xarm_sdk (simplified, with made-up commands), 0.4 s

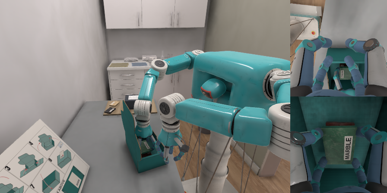R 498 29 843, 0 0 -100, -77 64 0, 73, tips 0 -41 123, 43 0 123, 0 45 123, -40 0 123. L 448 215 937, 0 1 -100, 63 77 0, 36, tips 0 25 123, 24 0 123, 0 -25 123, -25 0 123. Base. Camera 647 620 1374, -24 -89 -40, -96 27 -1
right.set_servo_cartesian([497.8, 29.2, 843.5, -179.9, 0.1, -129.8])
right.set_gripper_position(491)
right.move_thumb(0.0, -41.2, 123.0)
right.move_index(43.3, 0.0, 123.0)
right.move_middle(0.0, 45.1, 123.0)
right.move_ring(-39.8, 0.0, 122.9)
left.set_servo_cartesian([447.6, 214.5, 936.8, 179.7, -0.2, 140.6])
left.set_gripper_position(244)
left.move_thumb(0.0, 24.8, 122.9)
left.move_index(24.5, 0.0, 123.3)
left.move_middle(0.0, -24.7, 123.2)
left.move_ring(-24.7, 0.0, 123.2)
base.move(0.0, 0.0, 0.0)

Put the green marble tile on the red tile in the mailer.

right.set_servo_cartesian([497.6, 29.0, 824.0, -180.0, 0.1, -130.3])
right.set_gripper_position(392)
right.move_thumb(0.0, -24.9, 119.2)
right.move_index(18.8, -2.5, 117.0)
right.move_middle(1.5, 21.6, 118.0)
right.move_ring(-16.8, -2.5, 116.8)
left.set_servo_cartesian([447.5, 214.6, 937.2, 179.7, -0.1, 140.6])
left.set_gripper_position(245)
left.move_thumb(0.0, 25.0, 123.0)
left.move_index(24.8, 0.0, 123.4)
left.move_middle(0.0, -25.0, 123.3)
left.move_ring(-25.1, 0.0, 123.3)
